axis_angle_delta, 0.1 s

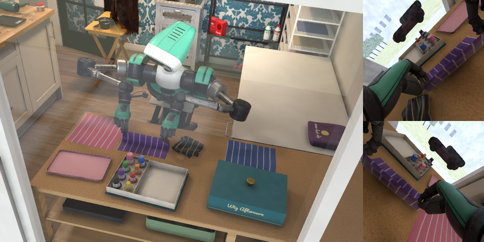R 551 -99 869, 13 1 -99, 96 24 13, 0, tips 16 42 125, 24 53 126, 6 51 126, -10 43 56, -22 42 51. L 538 116 868, 12 1 -99, -99 11 -12, 0, tips 16 -42 122, 23 -55 125, 6 -54 124, -10 -43 56, -22 -41 51. Base. Camera 1863 505 1993, -79 -19 -59, -28 96 7

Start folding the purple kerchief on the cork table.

right position: -2.0 -0.2 -1.8; rotation: 0.03 -1.00 0.00 1.0; thumb: 0.1 2.1 -0.9; index: -0.3 -1.0 -0.4; middle: -0.1 -1.0 -0.5; ring: 0.0 0.0 0.0; little: 0.0 0.0 0.0
left position: -2.0 -0.1 -1.8; rotation: 0.48 -0.88 0.00 1.1; thumb: 0.1 -1.3 -0.5; index: -0.2 0.9 -0.4; middle: 0.0 0.7 -0.3; ring: 0.0 0.0 0.0; little: 0.1 0.1 0.1
base: 0.0 0.0 0.0
